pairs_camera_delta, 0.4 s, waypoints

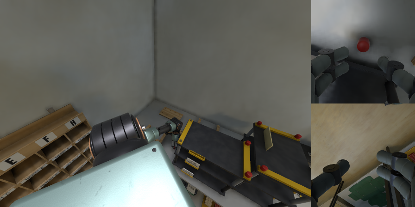R 287 752 262, 15 81 56, -22 -53 82, 36, tips 0 -27 145, 12 26 147, -12 26 147. L 162 332 891, 8 81 57, 31 -57 76, 38, tips 0 28 146, 12 -27 147, -12 -27 147. Base. Head 65 40. Camera 1695, 0 -77 -64

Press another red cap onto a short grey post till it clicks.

R: position x=+0 y=+0 z=+0 rotation rx=+0.1 ry=+0.0 rz=+0.0 grip=+1 thumb thumb_x=+0 thumb_y=+0 thumb_z=+0 index index_x=+0 index_y=+0 index_z=+0 middle middle_x=+0 middle_y=+0 middle_z=+0 | L: position x=-1 y=+33 z=+30 rotation rx=-0.2 ry=-0.4 rz=-0.2 grip=+1 thumb thumb_x=+0 thumb_y=+0 thumb_z=+0 index index_x=+0 index_y=+0 index_z=+0 middle middle_x=+0 middle_y=+0 middle_z=+0 | base forward=+0 left=+0 turn_left=+0.0
